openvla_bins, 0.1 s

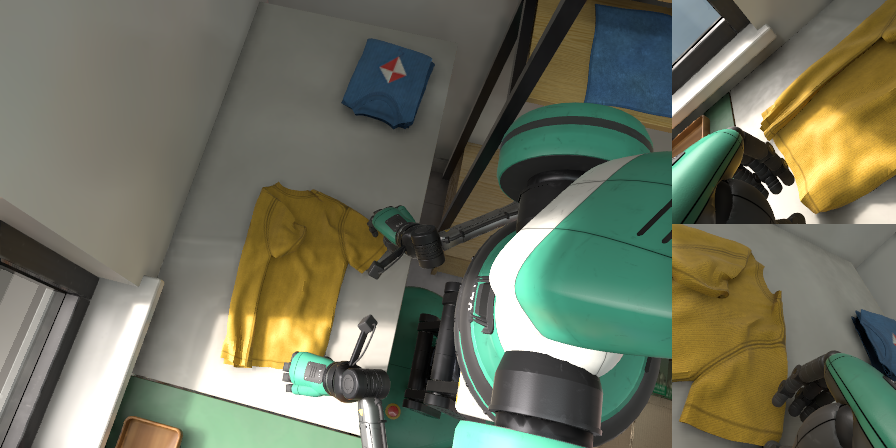R 106 34 1217, 3 35 94, -52 -79 31, 31, tips 13 24 124, 23 69 126, 1 71 125, -13 69 121, -28 71 109. L -46 289 1096, 2 33 94, 97 23 -10, 26, tips 15 -26 124, 21 -68 125, 4 -67 125, -13 -68 122, -28 -70 109. Base. Camera 1199, 0 -33 -94

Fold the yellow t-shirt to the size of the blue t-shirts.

129 129 132 130 126 129 80 128 128 128 128 128 128 128 128 128 128 128 128 128 128 128 129 128 129 128 127 128 70 128 128 128 128 128 128 128 128 128 128 128 128 128 128 128 128 128 128
